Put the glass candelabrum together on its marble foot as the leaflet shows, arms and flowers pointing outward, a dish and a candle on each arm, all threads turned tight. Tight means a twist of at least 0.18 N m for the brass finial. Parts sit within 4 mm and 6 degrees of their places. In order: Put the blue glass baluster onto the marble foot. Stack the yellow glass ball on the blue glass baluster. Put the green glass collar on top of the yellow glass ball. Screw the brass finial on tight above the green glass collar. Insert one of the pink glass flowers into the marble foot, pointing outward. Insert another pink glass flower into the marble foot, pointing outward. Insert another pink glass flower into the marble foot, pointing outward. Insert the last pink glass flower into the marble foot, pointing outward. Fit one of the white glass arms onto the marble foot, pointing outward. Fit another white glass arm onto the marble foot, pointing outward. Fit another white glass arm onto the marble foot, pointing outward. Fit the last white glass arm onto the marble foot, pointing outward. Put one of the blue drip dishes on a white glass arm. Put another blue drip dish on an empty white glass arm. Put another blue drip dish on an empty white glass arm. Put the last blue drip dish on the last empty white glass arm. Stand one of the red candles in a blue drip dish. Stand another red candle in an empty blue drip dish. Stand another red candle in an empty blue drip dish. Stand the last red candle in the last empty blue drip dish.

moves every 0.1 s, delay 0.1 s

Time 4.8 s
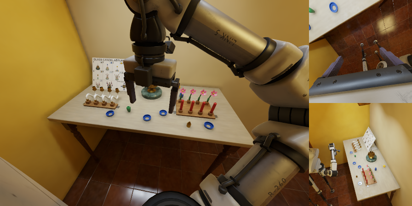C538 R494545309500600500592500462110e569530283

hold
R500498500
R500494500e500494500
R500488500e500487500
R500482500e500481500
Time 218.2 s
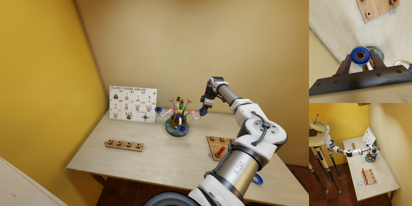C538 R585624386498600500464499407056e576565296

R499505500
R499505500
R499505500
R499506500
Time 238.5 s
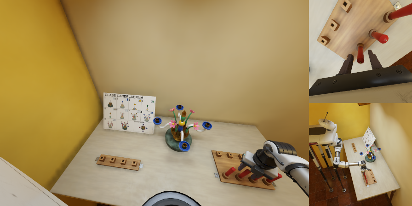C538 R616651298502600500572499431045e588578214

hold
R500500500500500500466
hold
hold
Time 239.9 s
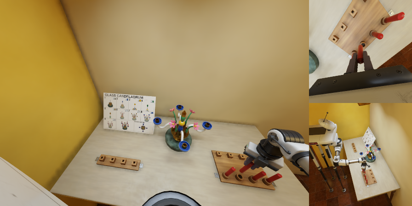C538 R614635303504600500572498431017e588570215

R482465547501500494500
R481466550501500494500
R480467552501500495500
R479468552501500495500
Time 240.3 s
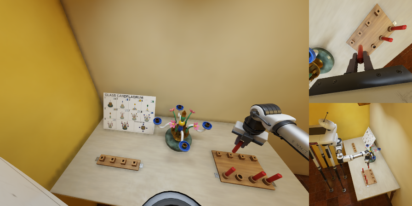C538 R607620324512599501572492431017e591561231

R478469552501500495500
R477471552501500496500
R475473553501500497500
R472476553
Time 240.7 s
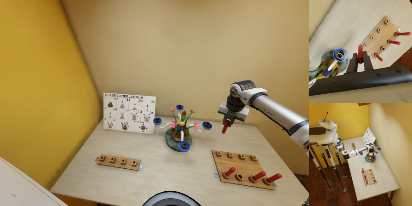C538 R597607347518598502571489431017e590553252

R469479553
R466482553
R463486552500499502500
R461489550500499503500
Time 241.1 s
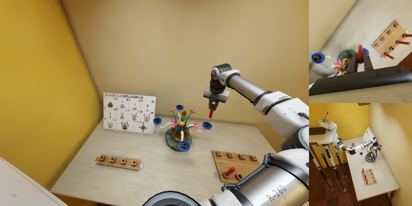C538 R583598370518598502571489431017e583549276

R458492549499500505500
R455494547499500506500
R454498544498500507500
R456502540498500507500
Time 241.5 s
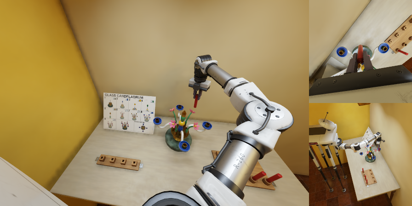C538 R565595390510600501572493431017e570550298

R462507533498500506500
R471511525499500505500
R483514515
R492514507500501502500
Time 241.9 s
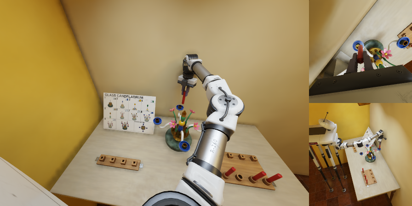C538 R550598403501600498573498431017e555555315

R498509502
hold
hold
hold
R500500500
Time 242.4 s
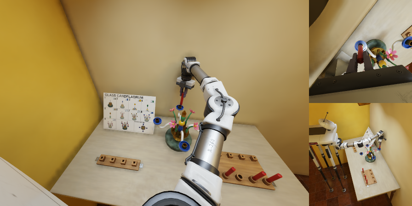C538 R549602404500600498572498431017e554557316

R499500500
R497501498
R496501497500500499500
R496501496
R496501497
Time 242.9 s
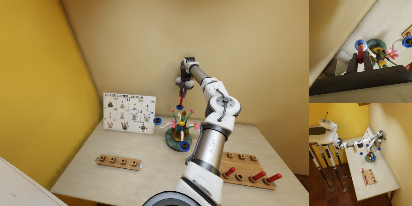C538 R548602403501600498572498431017e554557316

hold
R499502500
R500504500
R500506500
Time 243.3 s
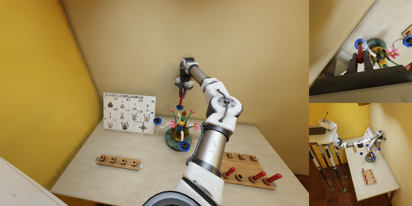C538 R547603403501600498572498431017e555557315

R500506500
R500506500
R500506500
R500506499
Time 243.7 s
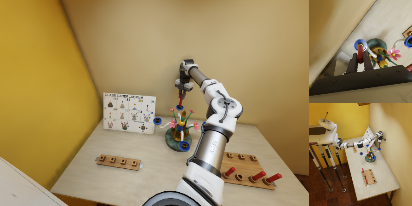C538 R547605403501600498572498431017e556558315

R500506499
R500506499
R500506499
R500506499
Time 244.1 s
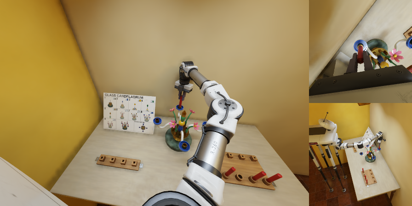C538 R547608403501600498572498431017e557559315

R500505499
R500504499500499500500
hold
hold
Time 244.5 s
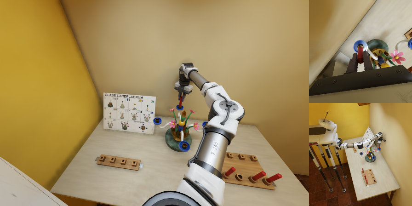C538 R547610402501600498573498431017e558560314

R500500500499500500519
R500500500500500500500
hold
hold
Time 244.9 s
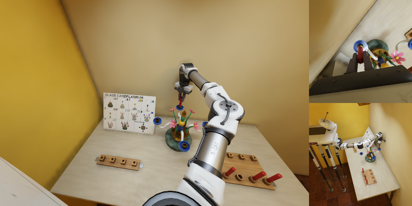C538 R547610402501600498573498431019e558560314

hold
hold
hold
hold
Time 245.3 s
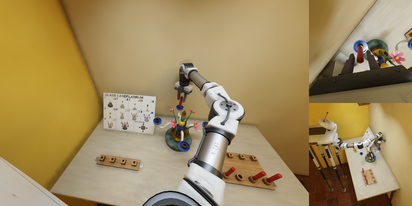C538 R547610402501600498573498431036e558560314

R500490500
R500478499
R504468495500501500500
R512466488500502500509
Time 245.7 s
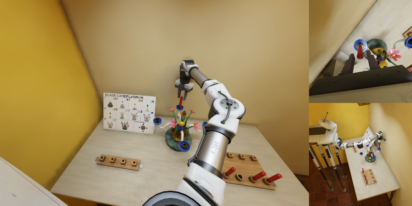C538 R547604402501600498573498431036e557558314

R527477473500503500500
R539493459500504501500
R546504452500505501500
R546509451500505501500
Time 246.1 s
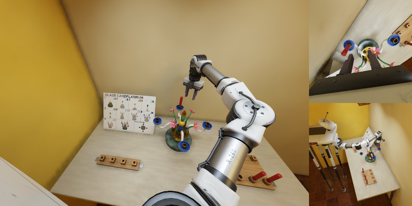C538 R560596389501600499569499428045e566553304

R546512451500505501500
R546514452500505501500
R546515452500505500500
R545516452500505500500
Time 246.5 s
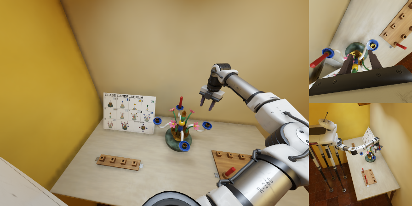C538 R579601368500600500564500423045e582554282

R545516453500505500500
R546516453500505500500
R546516453500505500500
R545516453499505500500
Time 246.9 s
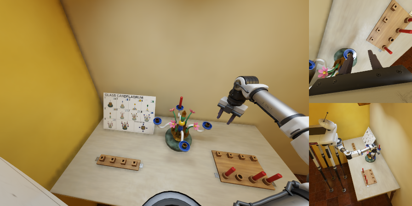C538 R599608348500600500558500418045e590558260

R545517454499505500500
R545517454500505500500
R545517453500505500500
R545517453500505500500
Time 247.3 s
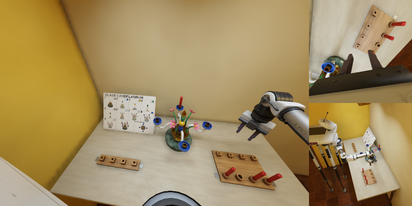C538 R618616328500600500551500414045e592562243

R545518454500505500500
R545519454500505500500
R544519456500504499500
R540521459500504499500
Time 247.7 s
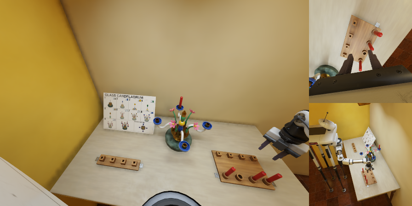C538 R637623307500600500545500411045e592567231

R532522467500504500500
R524521475500503500500
R515519485
R508516493
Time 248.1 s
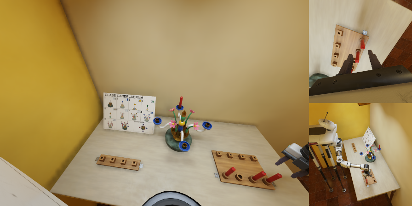C538 R650632294499600500541501409045e591572225

R503510498
hold
hold
hold
R500507500
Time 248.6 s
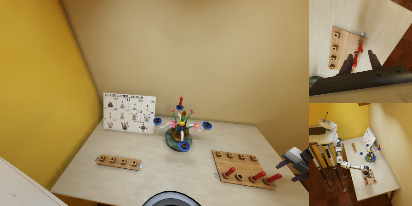C538 R651636293500600500541500409045e591574225

R499515500
R499522500500501499500
R499524500
R499522500
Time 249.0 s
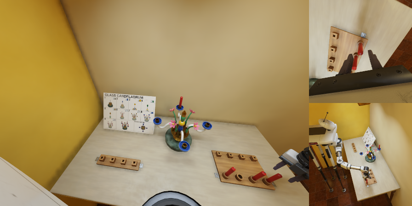C538 R651641293500600500540500408045e591577225

R500518501
R500514500
R500509500
R500504500
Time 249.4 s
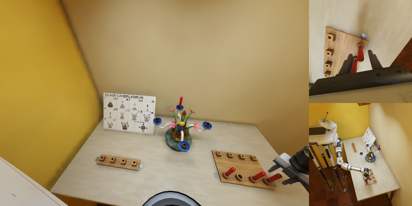C538 R651650293501600500540500408045e591581225

hold
hold
R500500500500500500460
R500500500500500500460
R500500500500500500460
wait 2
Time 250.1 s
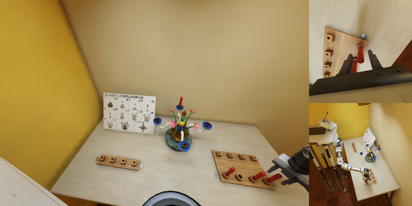C538 R651651293501600500540500408045e591581225

R500500500500500500467
hold
hold
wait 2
R500493500
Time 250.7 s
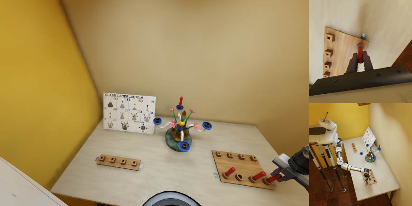C538 R651651293501600500540500408017e591581225

R500486500
R500481499
R499479500
R496476505
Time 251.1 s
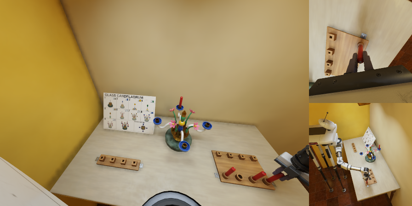C538 R651646293501600500540500408017e591579225

R491472512
R482470524501499499500
R473470533
R467471538501500499500
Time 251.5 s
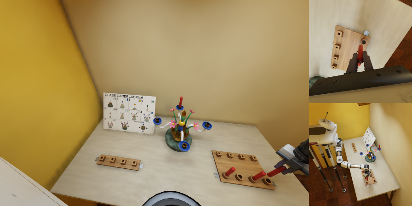C538 R647634298502600501540500409017e591573226

R464471540
R461473539
R460473539501500501500
R459474538500500502500
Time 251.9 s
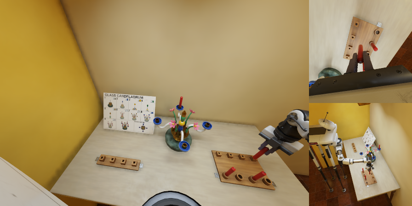C538 R631622315503600502540500409017e592566232

R458474538
R458475538
R458475538500500502500
R457475538
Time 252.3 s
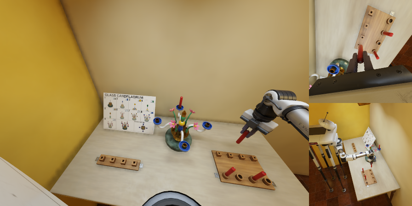C538 R614611332501600502540501409017e591559243

R458476537499500502500
R460478536
R462482533500500502500
R468490527
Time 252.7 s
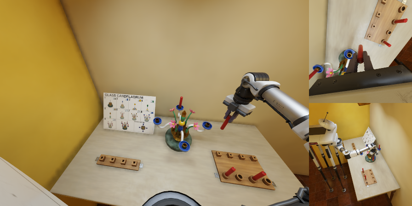C538 R596601348499600501540501408017e589554258

R476498521500500501500
R485507514
R493512507
R498509502
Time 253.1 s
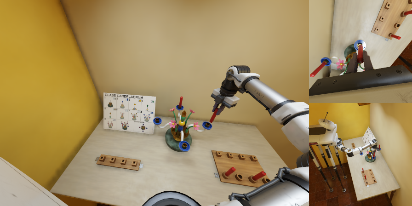C538 R585599358497600501540502408017e587553268

hold
hold
hold
R499500499
R497501498
